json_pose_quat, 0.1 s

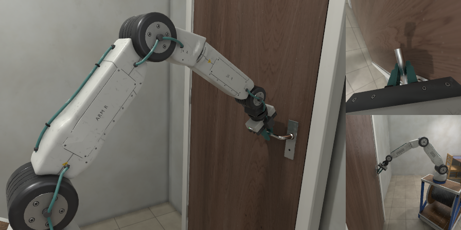R 868 -528 1011, 53 -37 -76, 55 -54 64, 16. Camera -164 -448 1337, 93 28 -25, 29 -96 1
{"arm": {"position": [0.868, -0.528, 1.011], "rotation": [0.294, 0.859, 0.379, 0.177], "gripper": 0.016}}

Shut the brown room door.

{"arm": {"position": [0.864, -0.523, 1.010], "rotation": [0.290, 0.860, 0.380, 0.178], "gripper": 0.052}}
